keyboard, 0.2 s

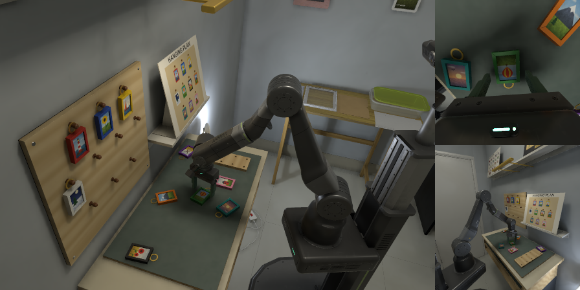R -5 907 928, 0 100 0, -85 0 53, 77. Base. Camera 953, 3 59 81, 100 -6 0

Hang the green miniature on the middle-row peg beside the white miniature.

> f10
